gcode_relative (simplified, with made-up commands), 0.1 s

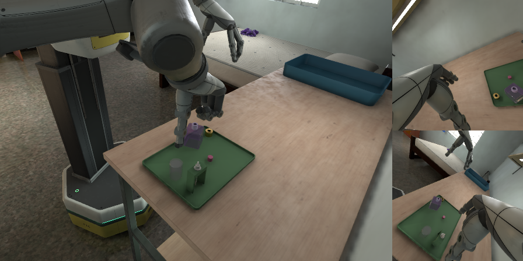R 589 -362 204, -1 0 -100, 28 96 0, 71, tips 9 -10 133, 17 108 136, 7 47 83, -11 44 73. L 535 -29 255, 0 0 -100, -100 0 0, 104, tips 9 10 133, 25 -112 135, 6 -113 135, -11 -113 131. Camera 702 -732 478, -23 77 -59, 94 34 8

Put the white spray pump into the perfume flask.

T1 G91 G1 X0.4 Y0.5 Z-2.6 A0.0 B0.0 C1.5 S66.7
T1 M100 (thumb) 0.5 3.9 0.5
T1 M100 (index) -0.4 -3.8 0.9
T2 G91 G1 X0.6 Y0.3 Z-4.4 A-2.1 B0.1 C-0.2 S100.0
T2 M100 (thumb) 0.5 -3.0 0.5
T2 M100 (index) 0.0 3.0 0.5
T2 M100 (middle) 0.0 3.0 0.0
T2 M100 (ring) 0.0 3.0 0.0
